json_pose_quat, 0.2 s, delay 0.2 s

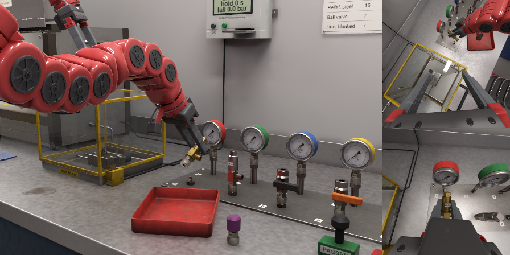R 822 -93 96, 62 -4 -79, -6 -100 0, 21. L 711 146 307, 26 -35 -90, -84 -54 -4, 80. Camera 25 -670 332, 79 59 -19, 60 -80 0
{"right": {"position": [0.822, -0.093, 0.096], "rotation": [0.009, 0.945, -0.031, 0.327], "gripper": 0.021}, "left": {"position": [0.711, 0.146, 0.307], "rotation": [0.091, 0.855, -0.469, 0.204], "gripper": 0.080}}

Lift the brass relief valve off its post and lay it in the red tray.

{"right": {"position": [0.732, -0.144, 0.107], "rotation": [0.005, 0.969, -0.026, 0.246], "gripper": 0.000}, "left": {"rotation": [0.090, 0.855, -0.469, 0.204]}}
